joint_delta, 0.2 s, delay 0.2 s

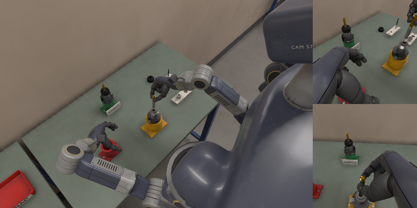R joints 8 4 -31 121 0 -75 51, 444 -26 233, 15 55 -82, 97 -26 1, 0, tips 16 36 123, 17 58 125, 7 45 63, -10 43 56, -22 42 51. L joints 20 21 7 90 49 -106 -28, 443 194 183, -28 -50 -82, -87 50 -1, 81, tips 15 1 124, 23 -95 126, 6 -94 126, -10 -41 66, -22 -39 59. Torso joints 768. Base. Camera 56 350 962, 40 -40 -82, -72 -69 -1

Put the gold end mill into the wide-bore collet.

R498481498494494522496501t502514495i501486495m500500500r500500500l500500500 L500500500500500500500499t500500500i500499500m500500500r500500500l500500500 B500500500
